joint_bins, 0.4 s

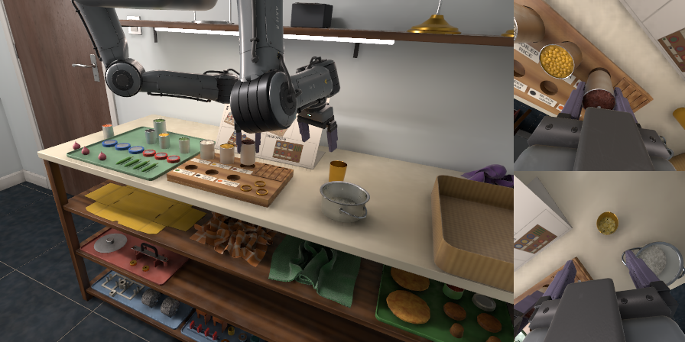R joints -30 13 14 124 -43 -73 64, 315 -337 958, 32 -13 -94, -39 -92 0, 94. L joints 5 -6 -56 82 18 -90 68, 305 -101 892, 0 0 -100, 50 -87 0, 51. Torso joints 617. Base. Camera -593 -548 1289, 82 38 -43, 43 -90 3

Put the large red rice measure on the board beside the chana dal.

128 128 128 128 128 128 128 255 127 128 128 127 128 130 128 113 128 128 128 128
